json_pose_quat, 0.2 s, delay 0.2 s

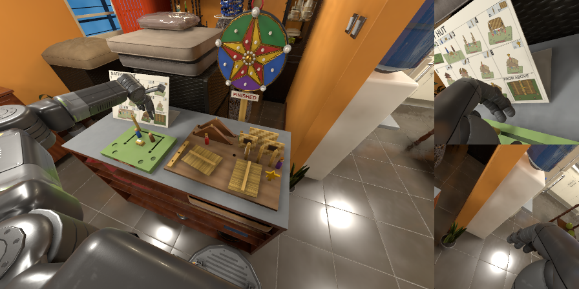R 382 -396 461, 0 0 -100, 98 -17 0, 96, tips 15 -12 123, 21 106 124, 4 106 125, -13 107 122, -28 104 102. L 536 553 177, 1 3 -100, -78 -62 -2, 32, tips 15 -23 124, 24 -70 125, 6 -70 125, -10 -40 66, -22 -39 60. Base. Head 20 46. Camera 73 28 608, 64 24 -73, 34 -94 0
{"right": {"position": [0.382, -0.396, 0.461], "rotation": [0.002, 0.766, 0.643, 0.000], "gripper": 0.096, "thumb": [0.015, -0.012, 0.123], "index": [0.021, 0.106, 0.124], "middle": [0.004, 0.106, 0.125], "ring": [-0.013, 0.107, 0.122], "little": [-0.028, 0.104, 0.102]}, "left": {"position": [0.536, 0.553, 0.177], "rotation": [0.015, -0.901, 0.433, 0.002], "gripper": 0.032, "thumb": [0.015, -0.023, 0.124], "index": [0.024, -0.070, 0.125], "middle": [0.006, -0.070, 0.125], "ring": [-0.010, -0.040, 0.066], "little": [-0.022, -0.039, 0.060]}, "base": [0.000, 0.000, 0.000], "head": [0.349, 0.804]}

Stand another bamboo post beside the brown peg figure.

{"right": {"position": [0.382, -0.396, 0.462], "rotation": [0.001, 0.766, 0.643, 0.001]}, "left": {"position": [0.538, 0.447, 0.179], "rotation": [0.011, -0.890, 0.456, 0.001], "ring": [-0.010, -0.040, 0.065], "little": [-0.021, -0.039, 0.060]}, "head": [0.348, 0.803]}
